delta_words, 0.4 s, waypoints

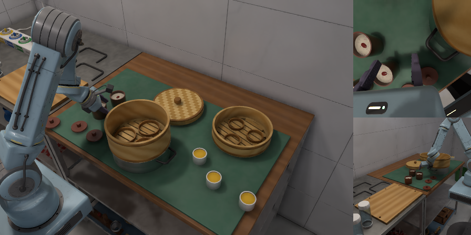R -283 772 874, 54 82 18, 32 0 -95, 72. Camera 865, -2 68 73, 100 3 0

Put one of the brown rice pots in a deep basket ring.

R left 4 up 4 away 5 ccw 2
